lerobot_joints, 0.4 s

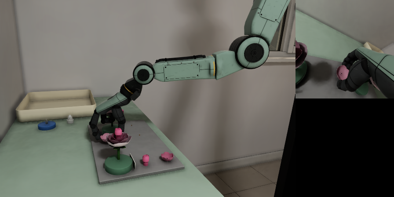R joints 3 10 73 -3 -46 6, 646 -21 45, 0 0 -100, 99 -13 0, 54, tips 19 19 148, 31 92 150, 8 92 150, -14 49 77. Torso joints 811. Camera 510 713 387, -1 -96 -26, -100 0 2
{"j1.pos": 3.2, "j2.pos": 9.9, "j3.pos": 73.4, "j4.pos": -3.3, "j5.pos": -46.3, "j6.pos": 5.8, "grip.pos": 47, "thumb_x.pos": 19.2, "thumb_y.pos": 18.6, "thumb_z.pos": 148.4, "index_x.pos": 30.8, "index_y.pos": 91.9, "index_z.pos": 150.1, "middle_x.pos": 8.4, "middle_y.pos": 91.7, "middle_z.pos": 149.9, "ring_x.pos": -13.5, "ring_y.pos": 48.5, "ring_z.pos": 77.5, "t1.pos": 811.0}

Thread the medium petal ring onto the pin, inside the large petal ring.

{"j1.pos": 2.1, "j2.pos": 9.0, "j3.pos": 84.3, "j4.pos": -7.1, "j5.pos": -57.2, "j6.pos": 11.5, "grip.pos": 45, "thumb_x.pos": 19.2, "thumb_y.pos": 20.2, "thumb_z.pos": 148.4, "index_x.pos": 30.8, "index_y.pos": 91.0, "index_z.pos": 150.1, "middle_x.pos": 8.4, "middle_y.pos": 91.0, "middle_z.pos": 149.8, "ring_x.pos": -13.6, "ring_y.pos": 48.5, "ring_z.pos": 78.0, "t1.pos": 811.0}
